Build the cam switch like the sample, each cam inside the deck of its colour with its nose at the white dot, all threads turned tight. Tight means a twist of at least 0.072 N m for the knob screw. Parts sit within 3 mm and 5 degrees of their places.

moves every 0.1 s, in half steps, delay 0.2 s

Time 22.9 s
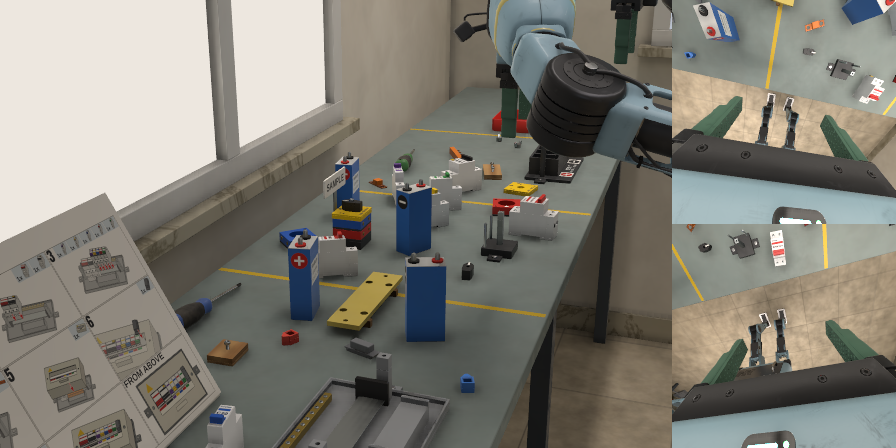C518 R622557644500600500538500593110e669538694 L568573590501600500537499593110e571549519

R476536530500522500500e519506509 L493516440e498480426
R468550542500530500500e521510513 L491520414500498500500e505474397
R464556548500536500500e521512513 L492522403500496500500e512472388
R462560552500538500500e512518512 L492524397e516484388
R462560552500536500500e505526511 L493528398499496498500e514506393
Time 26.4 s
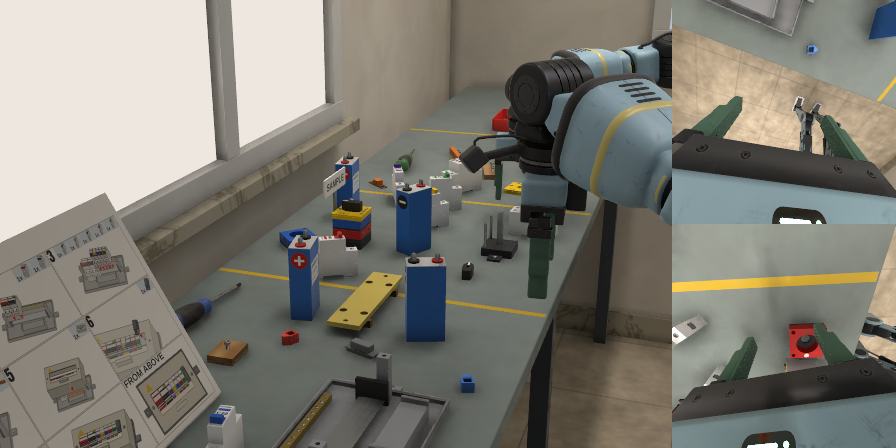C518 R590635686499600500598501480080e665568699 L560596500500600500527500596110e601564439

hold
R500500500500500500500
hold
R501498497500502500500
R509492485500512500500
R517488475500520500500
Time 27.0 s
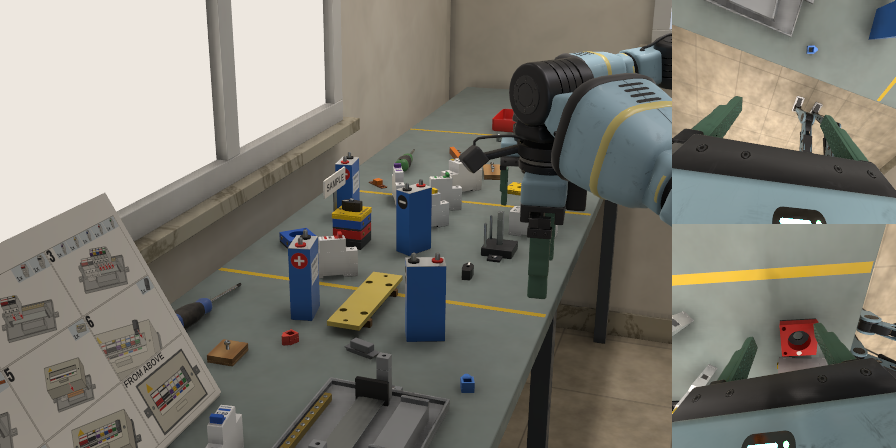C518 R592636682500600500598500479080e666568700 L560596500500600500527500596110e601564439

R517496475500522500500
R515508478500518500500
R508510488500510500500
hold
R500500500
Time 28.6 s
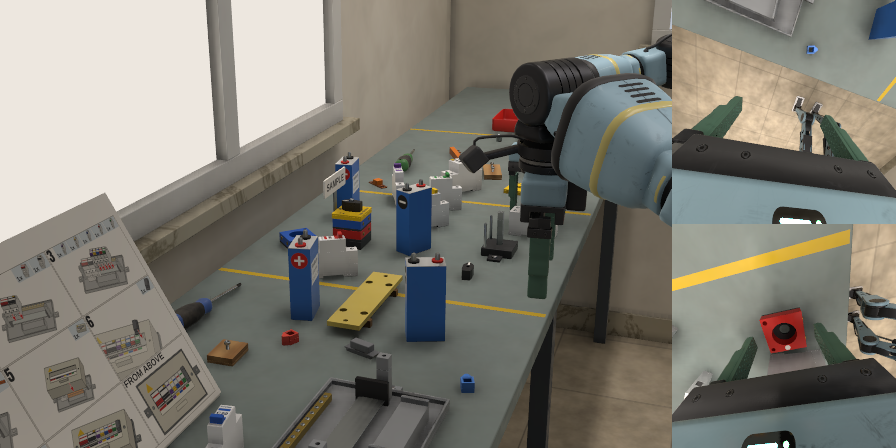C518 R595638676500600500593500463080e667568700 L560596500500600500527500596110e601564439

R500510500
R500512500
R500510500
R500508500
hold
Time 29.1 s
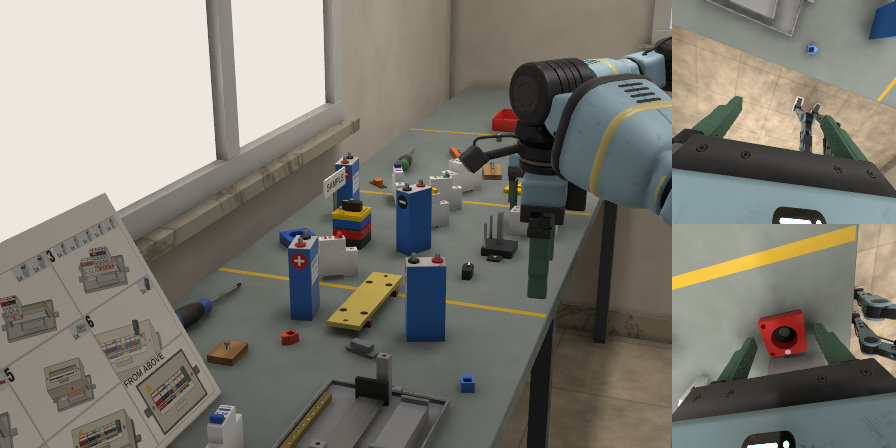C518 R595641676500600500593500463080e667570700 L560596500500600500527500596110e601564439

hold
R500500500500500500460
R500500500500500500460
R500500500500500500460
R500500500499500498460
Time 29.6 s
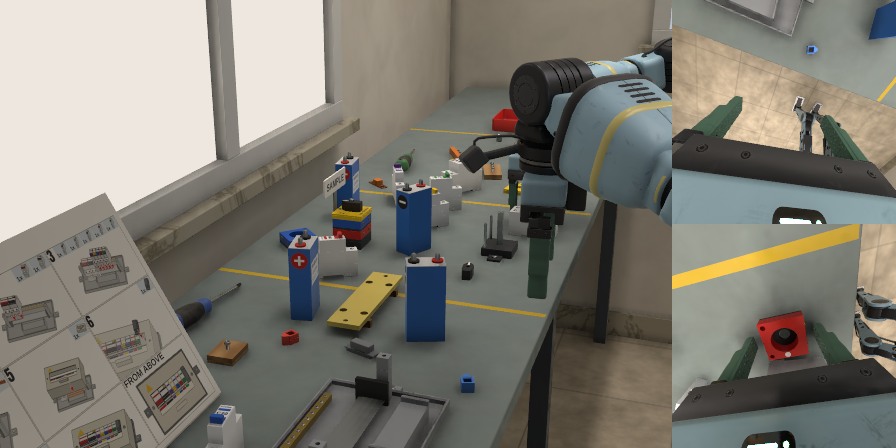C518 R595642677500600500593500463072e667570700 L560596500500600500527500596110e601564439

R500500500499500498490
R500500500500500500490
R500500500501500502490
hold
hold
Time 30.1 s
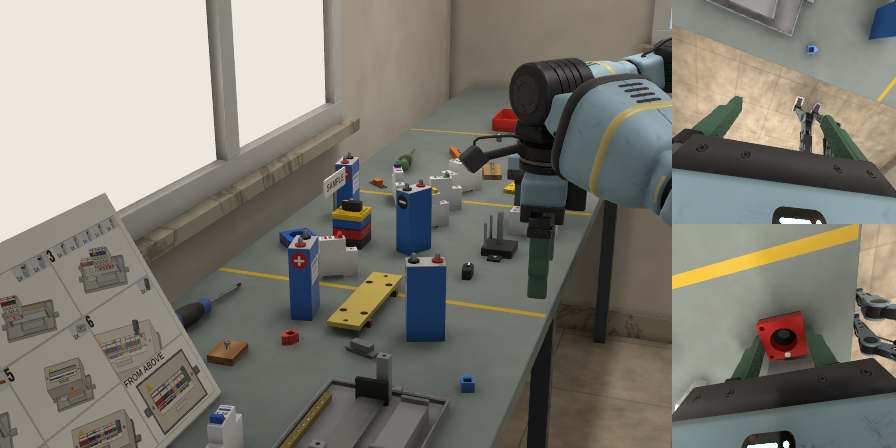C518 R595642677500600500593500463055e666570700 L560596500500600500527500596110e601564439

hold
hold
R500470500
R500440500
R500416500
R498408495499500498500e501460497
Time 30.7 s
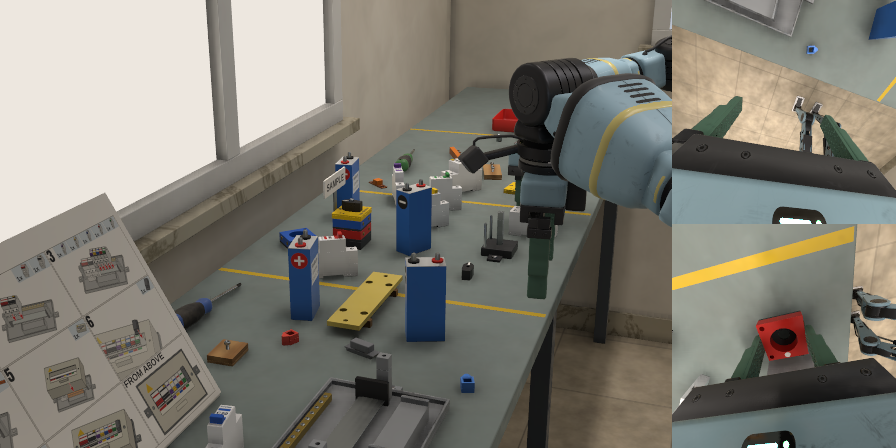C518 R595640677500600500593500463055e667569700 L560596501500600500527500596110e601564439

R488410477e484456489
R475428458
R462458438
R451484423500502500500
R448500416
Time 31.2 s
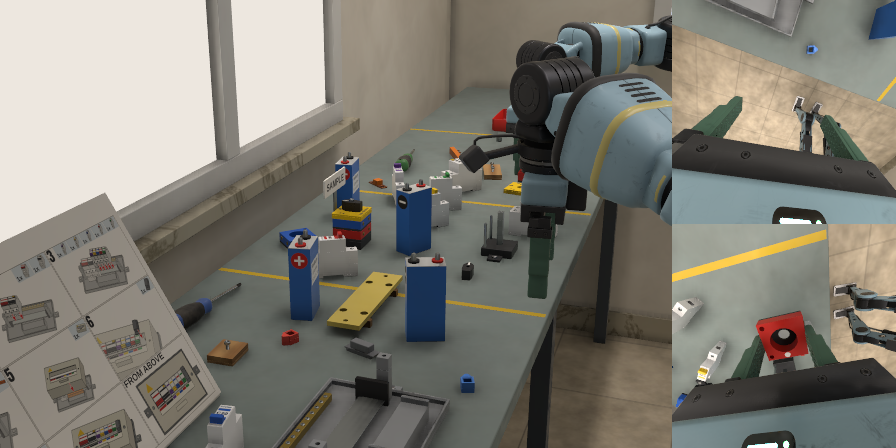C518 R591617670500600500593500463055e665560699 L560596500500600500527500596110e601564439

R447502414
R447500414e431490447
R449500420
R460502434
R473506453
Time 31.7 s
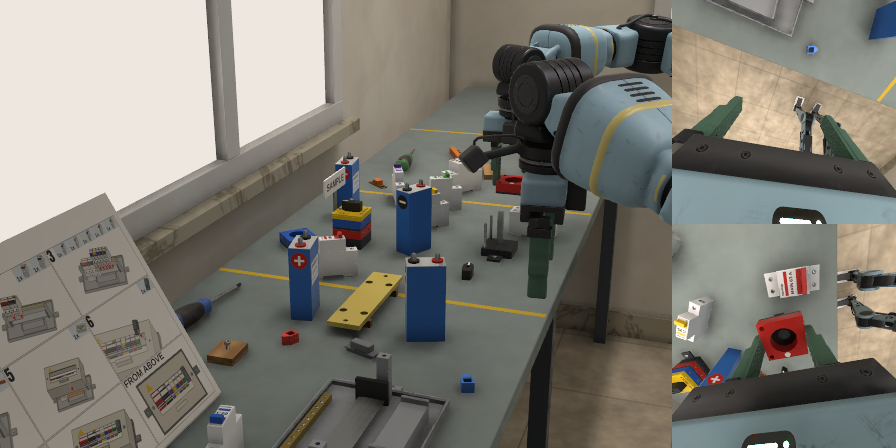C518 R579616650501600500593499462055e646558687 L560596500500600500527500596110e601564439

R486500478
hold
hold
hold
R496520500
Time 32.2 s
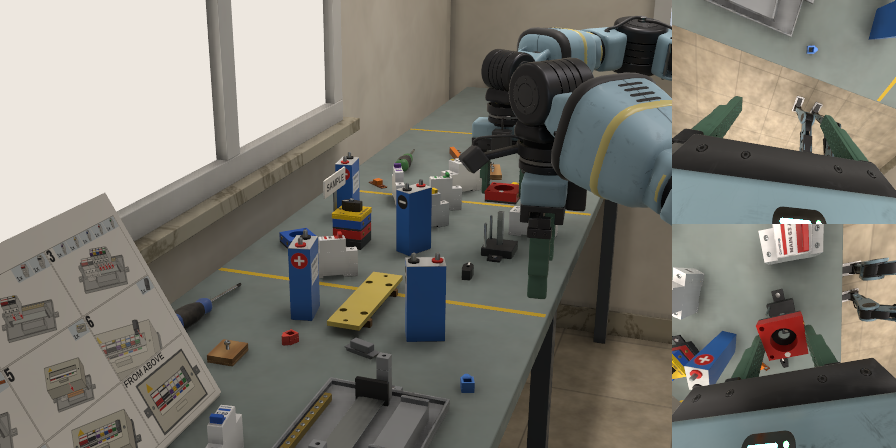C518 R572617639500600500593500462055e638558679 L560596500500600500527500596110e601564439

R493540499
R496542500502500499500
R498530501
R500520500
R500512500
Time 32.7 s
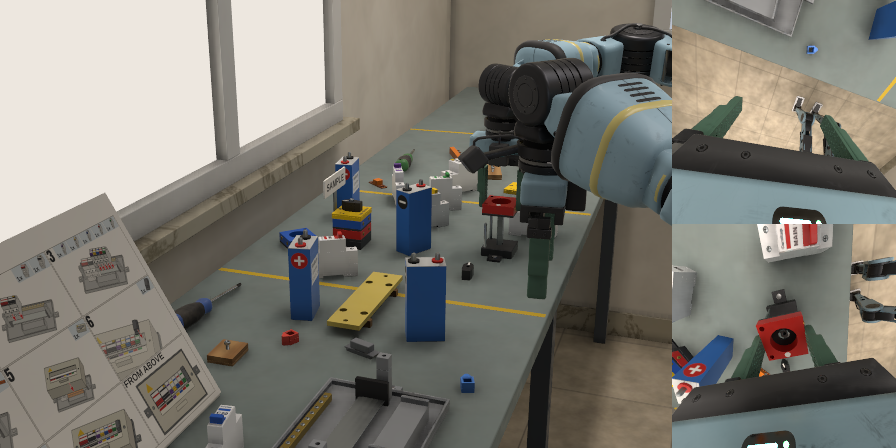C518 R571624639500600500593500462055e637561679 L560596500500600500527500596110e601564439

hold
hold
R500500500
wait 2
R500502500
R500506500
R502510499
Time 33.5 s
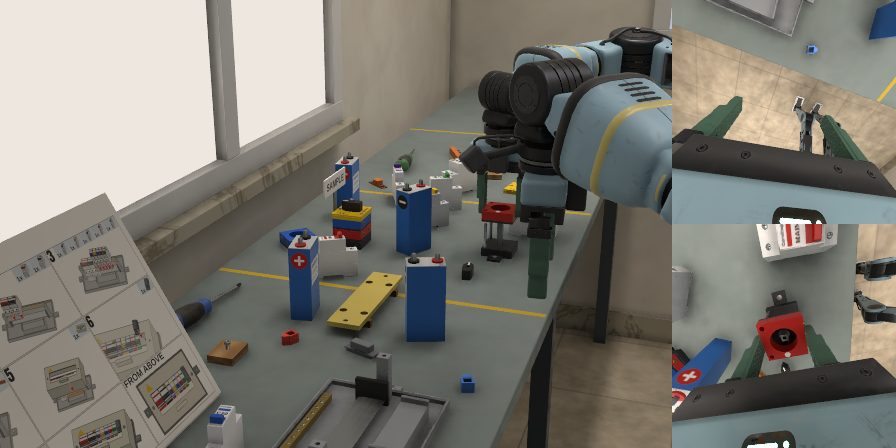C518 R571626639500600500593500462055e636562679 L560596500500600500527500596110e601564439

R502512499
R500510500
R498510501
R500510500
R500512500
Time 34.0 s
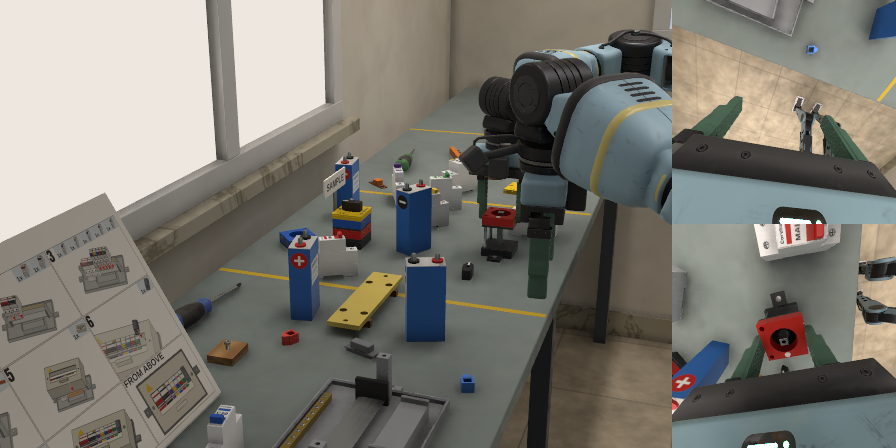C518 R571628639500600500593500462055e636564679 L560596500500600500527500596110e601564439

R500512500
R500512500
R500510500
R500510500
R500512500
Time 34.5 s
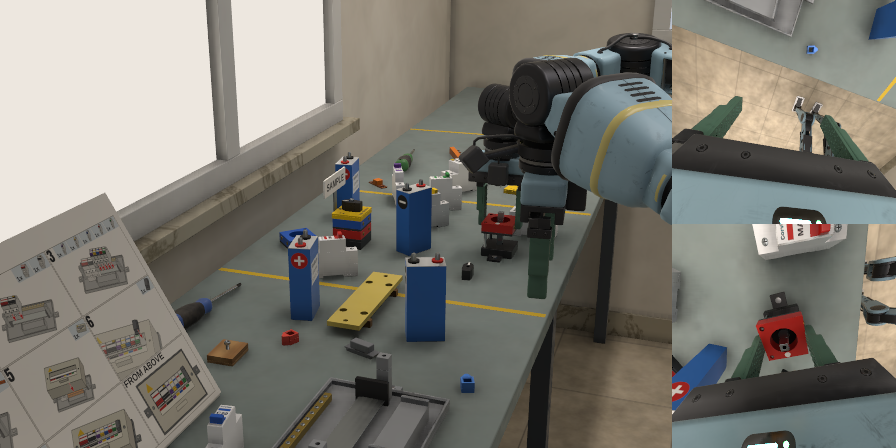C518 R571632639500600500593500462055e636565679 L560596500500600500527500596110e601564439

R500512500
R500510500
R500510500
R500512500
R500512500
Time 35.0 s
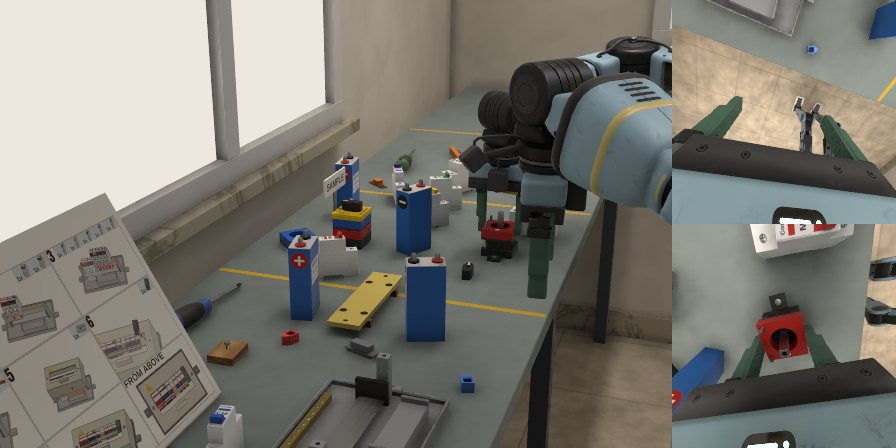C518 R571635639500600500593500462055e636567679 L560596500500600500527500596110e601564439

R500512500
R500510500
R500508500
R500506500
R500506500
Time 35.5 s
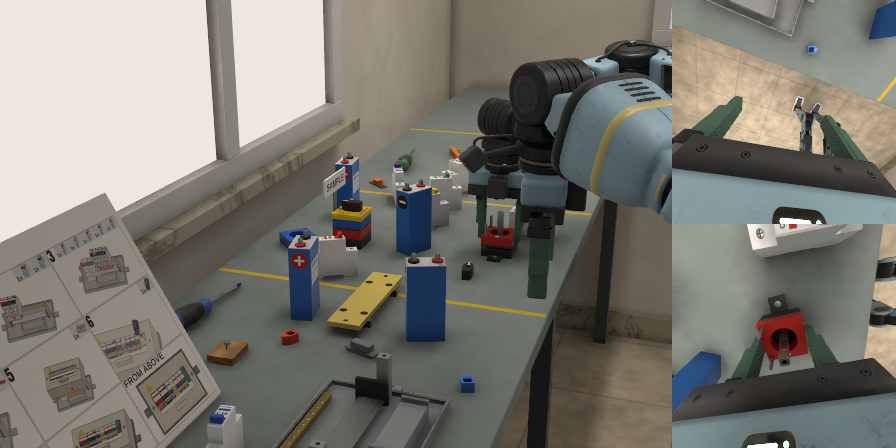C518 R571638639500600500593500462055e636568679 L560596500500600500527500596110e601564439

hold
hold
R500504500500500500518
hold
hold
hold
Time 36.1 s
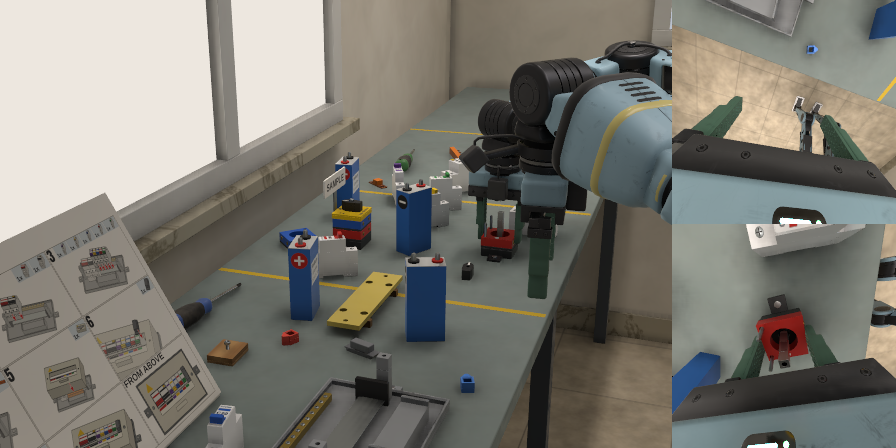C518 R571638639500600500593500462057e636569679 L560596500500600500527500596110e601564439

R500494500 L499500498500498500460
R500468500 L495506489499488498460
R500438500 L490512476500478496460
R503412503e509450505 L486518467500470496460
R512404508 L482522464501464497464
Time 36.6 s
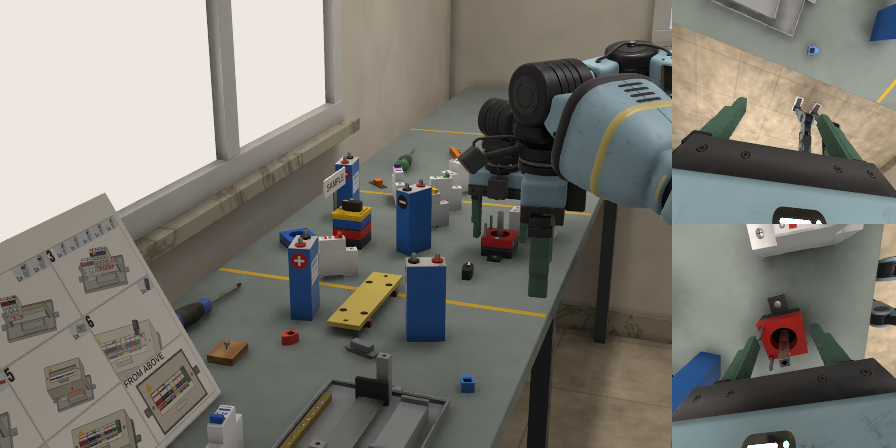C518 R571636639500600500593500462073e636568679 L560597500500600499524500597092e602564439

R534416527 L482522464499462498500
R557438545 L482520464498462496500
R572460560 L483520466500462496500
R578470564 L482522464500462496500
R580476563 L482522464501462497500
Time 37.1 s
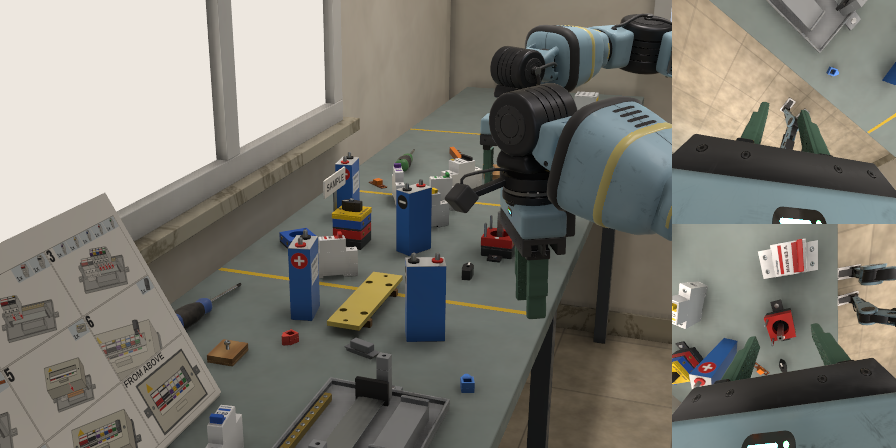C518 R576616643500600500593501462073e644557685 L555602491504600500495500600042e605566436

R580476563e584494548 L482522464501462497500
R581476565e593494542 L481522462501462497500
R581476565e592498536 L482522464501464497500
R581478565 L482522464501464497500
R579474566499500498500 L480520465501462497500
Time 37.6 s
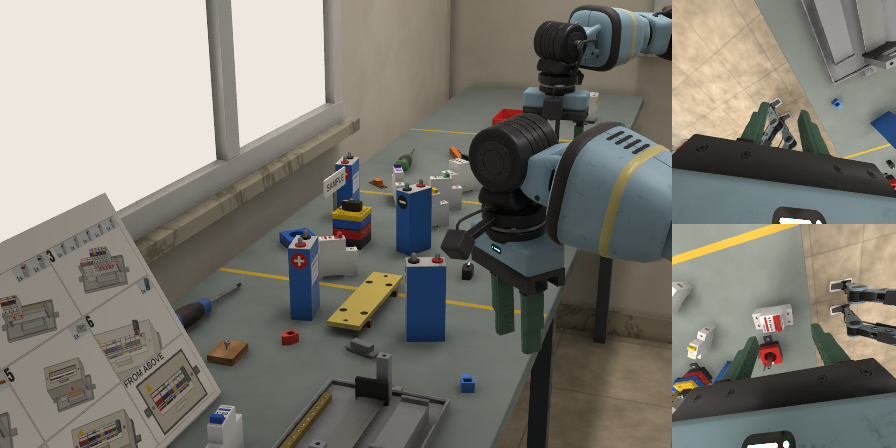C518 R599607662499600500593501462073e667555699 L550608481507600504457500590042e608568434

R579476566 L480520465503462497500
R579476566 L482522464503462497500
R578476564 L482522464502462499500
R577478562 L481522467502464499500
R561482550 L484516472502472499500
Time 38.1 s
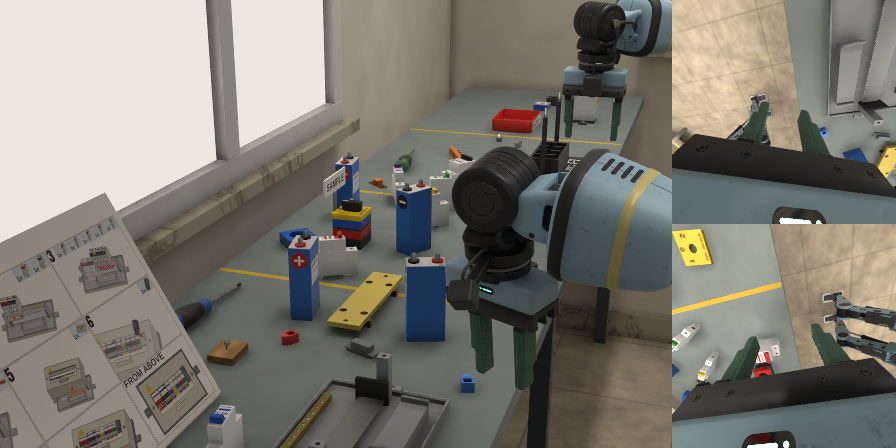C518 R619601678500600500593500462073e693558705 L545613472509599508431500572042e609569433

R541488534500500500500 L489510481502480499500
R521494517 L495506489
L498502496500498500500
hold
hold
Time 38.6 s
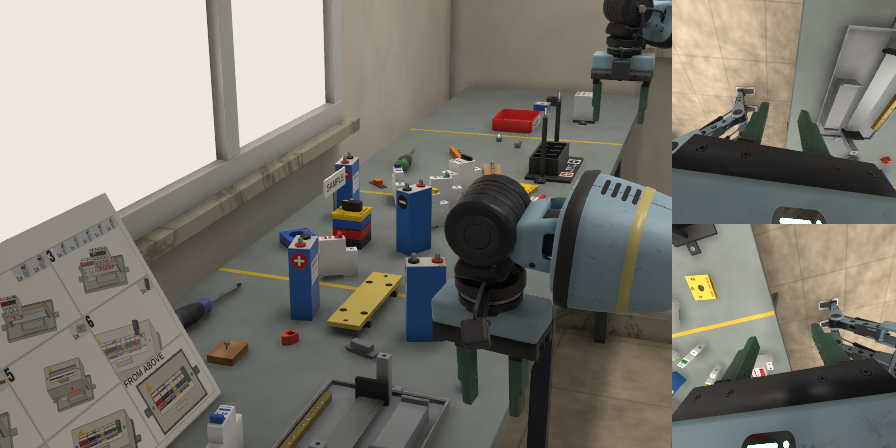C518 R636596691500600500593500462073e708563705 L541617465507599512414500551042e610570433

hold
hold
B503499498
B511495493
B523490485
B535485477
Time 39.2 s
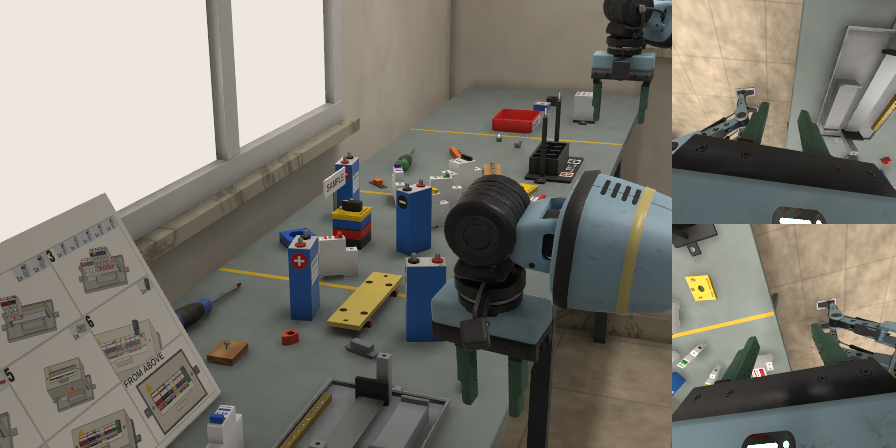C518 R636596691500600500593500462073e708563705 L541617465507599512414500552042e609570433

B545481471
B553477466
B557475463
B558474462
L501500502 B556475463
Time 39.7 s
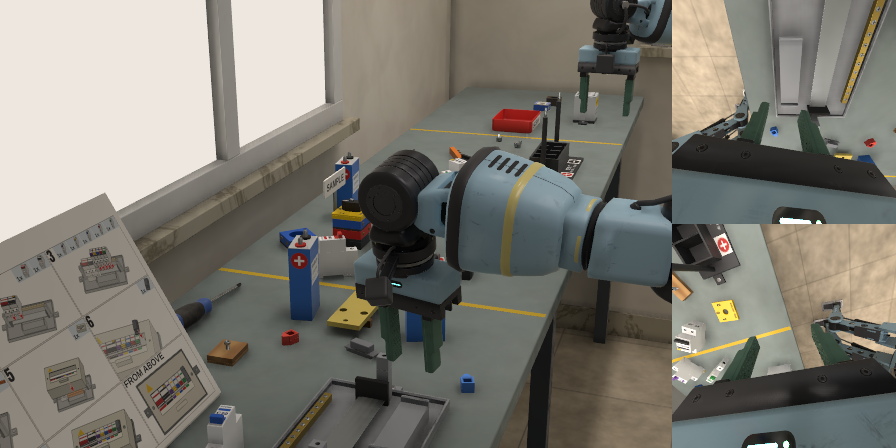C518 R633596710500600500589500454073e706563718 L518617494508599511419500559042e584570456

B552476465
B545480470
B536484476
B526489483
B514494491
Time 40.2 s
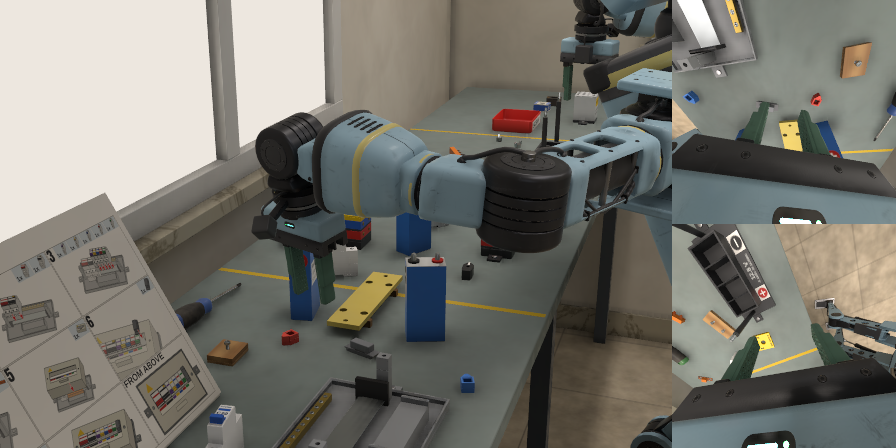C518 R632597738500600500582500443073e706563738 L491618538510599510427501569042e550570495

hold
hold
hold
hold
hold
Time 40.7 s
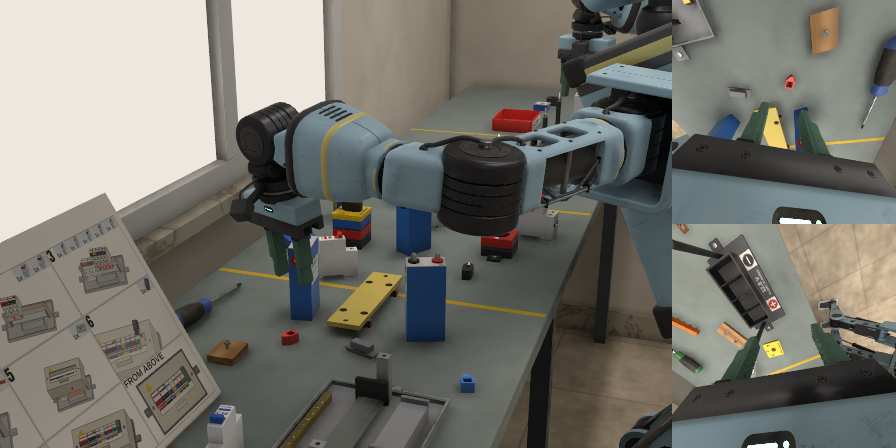C518 R633596748500600500580500440073e706563743 L484618553510599509430500572042e542570505

hold
hold
hold
L496532501
L494562502
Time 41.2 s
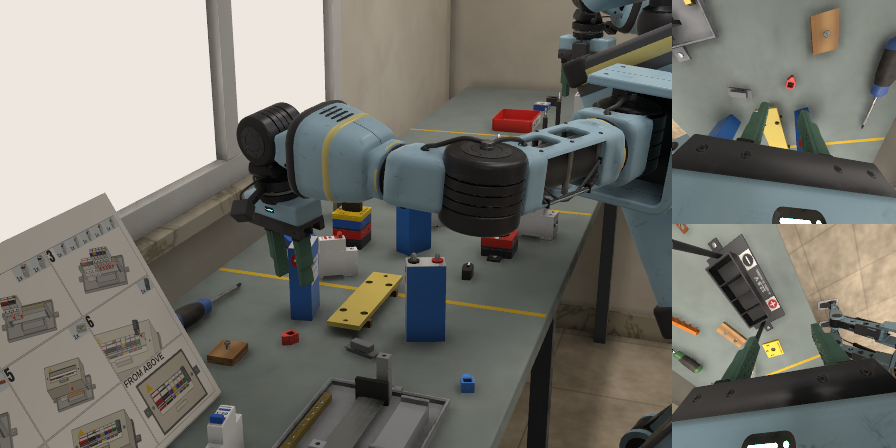C518 R633596748500600500580500440073e706563743 L484618553510599510430500572042e542570505

L496576501
L496570501
L497556500
L498538501
L500520500
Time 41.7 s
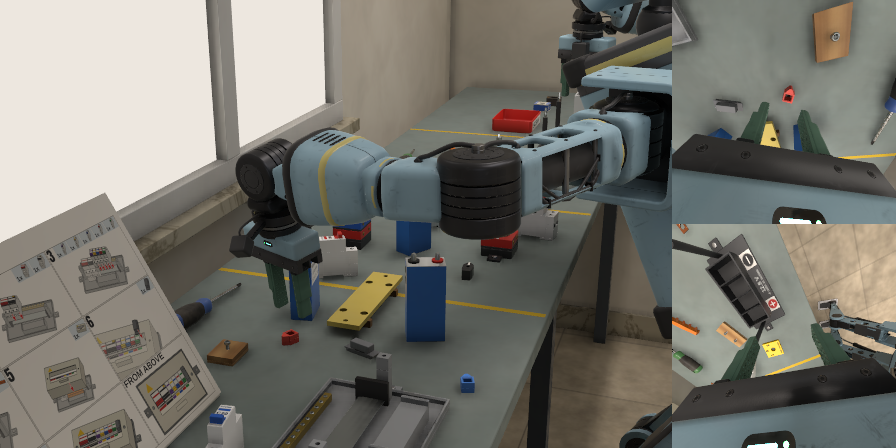C518 R632596748500600500580500440073e706563743 L483630554510599510430500572042e541572506

hold
hold
hold
L497500502
L495504504
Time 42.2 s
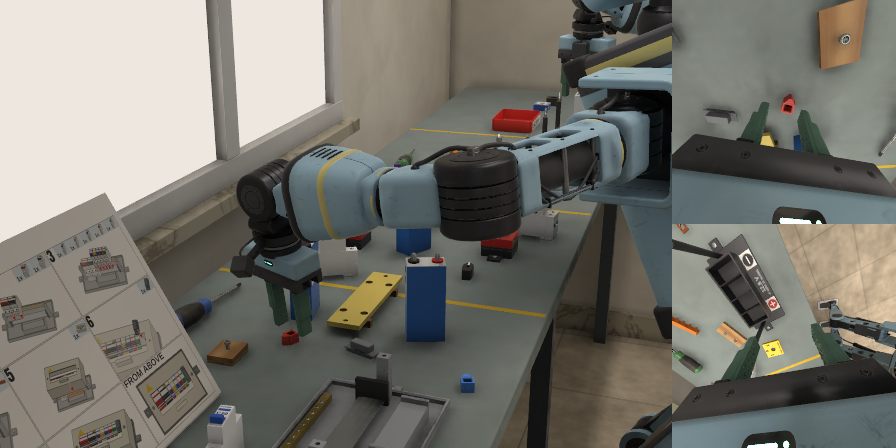C518 R633596748500600500580500440073e706563743 L483637554510599510430500572042e541572506

L495508504
L496508501
L496508501
L498510501
L500510500
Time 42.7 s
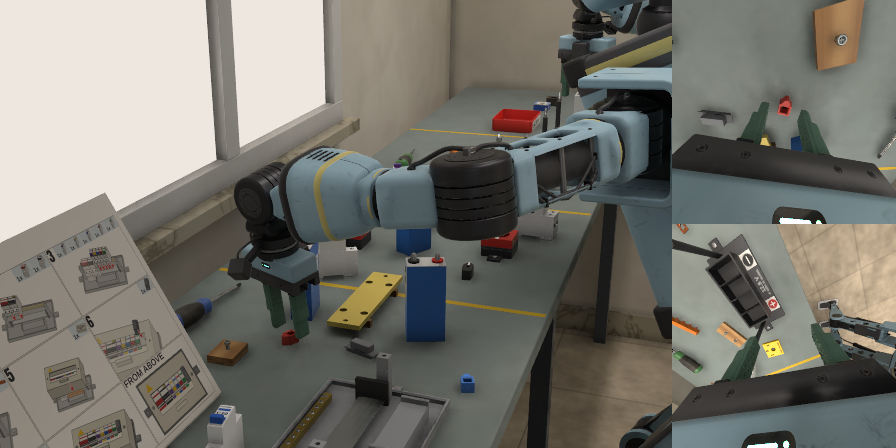C518 R633596748500600500580500440073e706563743 L481639554510599510430500572042e540573507

L500506500
hold
hold
L500500500500500500460
hold
hold
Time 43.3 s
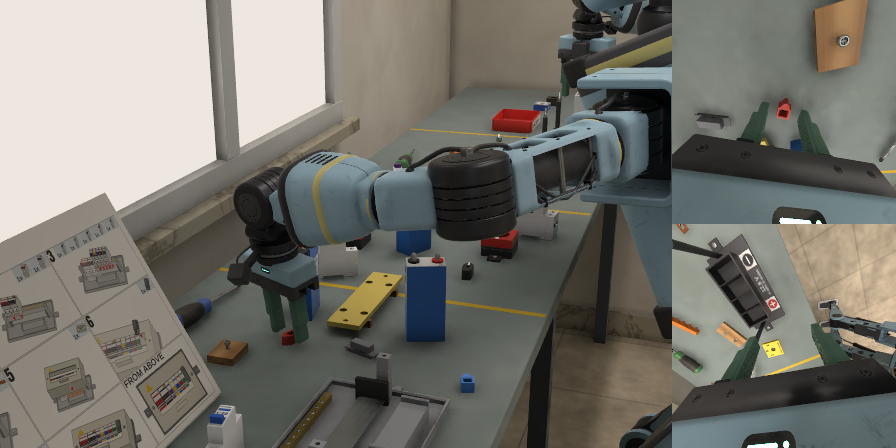C518 R633596748500600500580500440073e706563743 L481640554510599510430500572042e540573507

hold
hold
hold
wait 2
L500468500
L501432502
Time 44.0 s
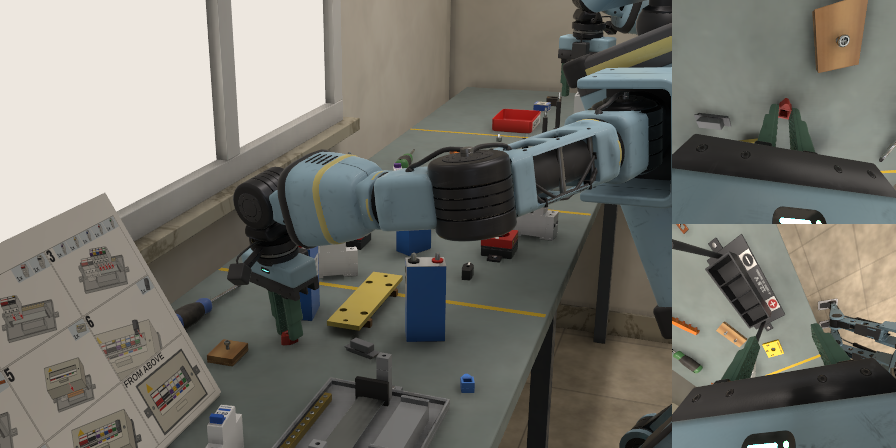C518 R633596748500600500580500440073e706563743 L481640554510599510430500572016e540573507

L501404502500496500500
L505392503500492500500
L516392518500490500500
L532402534500490500500
L551424552500490500500
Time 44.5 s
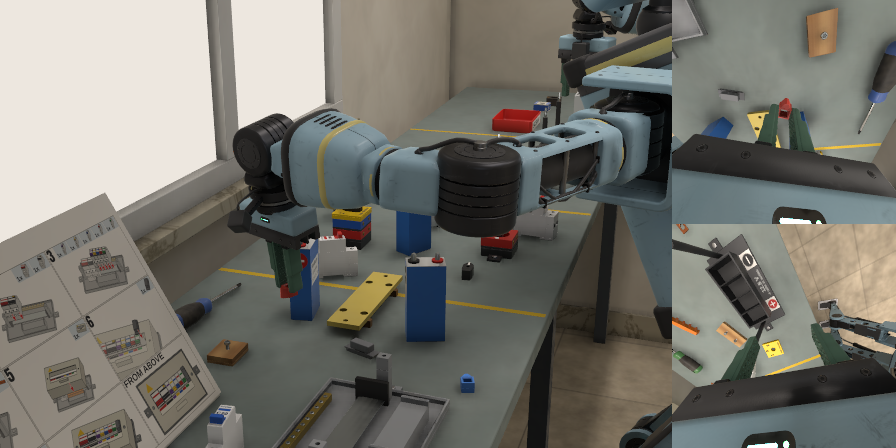C518 R633596748500600500580500440073e706563743 L482619555509599510427500569016e541571506

L568450566500490500500
L578476576502490499500
L580496582502490499500
L579508580502490499500
L582514581502490499500e484494515
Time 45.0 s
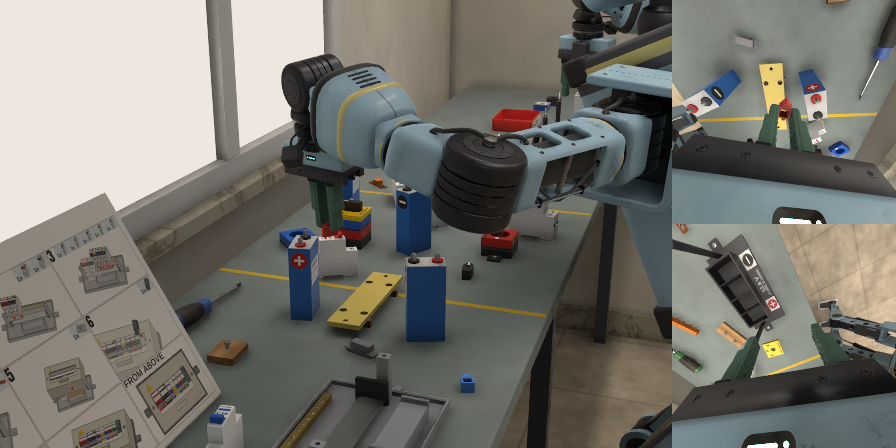C518 R633596748500600500580500440073e706563743 L499604571508599511421499562016e541569506

L582514581502490499500e479492522
L580514582502490499500e471490531
L582516581502490499500e467492539
L580514579502490499500e465494546
L580514579502492499500e459492558
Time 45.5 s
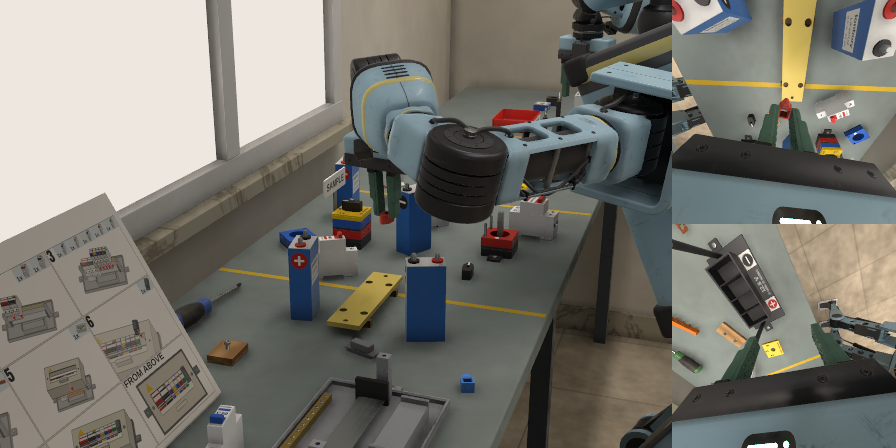C518 R633597748500600500580500440073e706562743 L519607590507599511416500555016e537567511

L580514582502492499500e456486573
L581514584500490500500
L582514581500490500500
L583514579502490499500
L582512581502490499500e467486616
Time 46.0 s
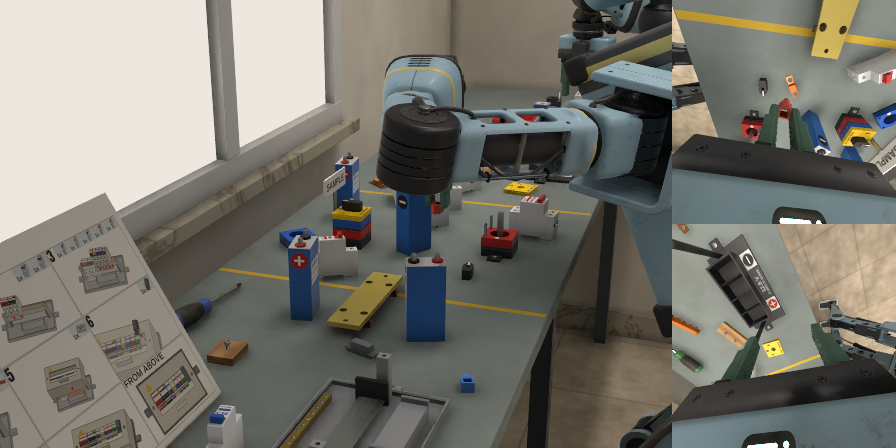C518 R633596748500600500580500440073e706562743 L543611613506599512412500547016e525564529

L580514579502490499500e476482621
L576514577502490499500
L561512561502492499500
L543510542500494500500
L522510518
